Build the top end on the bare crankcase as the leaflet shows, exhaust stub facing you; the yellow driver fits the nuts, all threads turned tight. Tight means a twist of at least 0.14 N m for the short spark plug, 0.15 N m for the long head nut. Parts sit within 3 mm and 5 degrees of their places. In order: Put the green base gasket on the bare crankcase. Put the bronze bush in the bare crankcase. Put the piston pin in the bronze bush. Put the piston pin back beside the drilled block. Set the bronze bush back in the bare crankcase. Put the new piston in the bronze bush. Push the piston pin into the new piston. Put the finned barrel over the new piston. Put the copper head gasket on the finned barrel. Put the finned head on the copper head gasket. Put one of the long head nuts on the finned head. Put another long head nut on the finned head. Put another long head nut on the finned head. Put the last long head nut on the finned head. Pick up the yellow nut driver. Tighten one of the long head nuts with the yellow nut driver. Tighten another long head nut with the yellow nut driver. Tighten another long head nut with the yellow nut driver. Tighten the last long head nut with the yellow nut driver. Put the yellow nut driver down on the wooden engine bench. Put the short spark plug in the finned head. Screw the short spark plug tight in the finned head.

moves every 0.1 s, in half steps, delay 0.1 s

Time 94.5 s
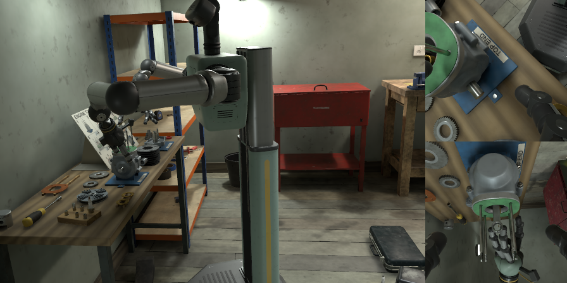C516 R409594678491570430599500487099t500441645i523600632m500557647r477603629e477560770 L412615617520585549556531423098t500529652i523431647m500414641r477543543e440543521

L504502509
L504500509
L504500509
L504502509
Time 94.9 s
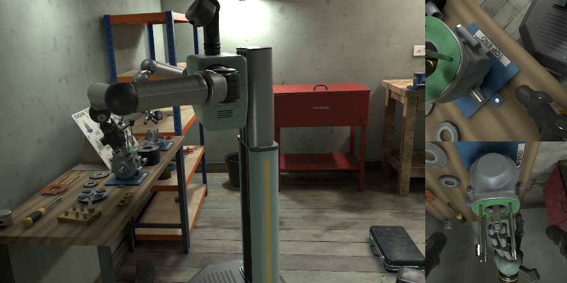C516 R409594678491570430599500487099t500441645i523600632m500557647r477603629e477560770 L413616620520585549556531423098t500529652i523431647m500414641r477543543e438544522

L504504509
L504504509
L503504507
L503504507
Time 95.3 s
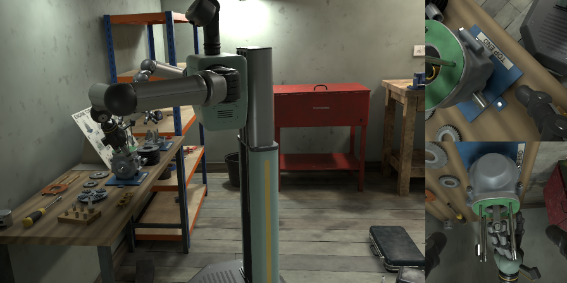C516 R409594678491570430599500487099t500441645i523600632m500557647r477603629e477560770 L413617622520585549556531423098t500529652i523431647m500414641r477543543e438545524

L505504507
L505506507
L503506507
L503506505
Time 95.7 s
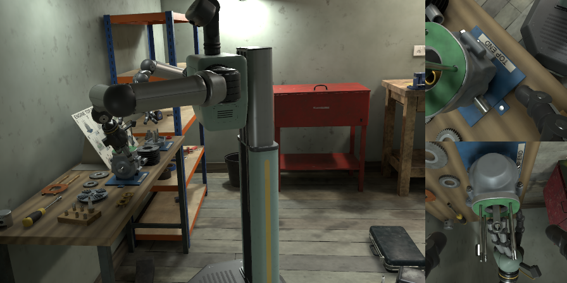C516 R409594678491570430599500487099t500441645i523600632m500557647r477603629e477560770 L413618624520585549556531423098t500529652i523431647m500414641r477543543e437546525

L503504505
L503504505
L503506503
L503506503
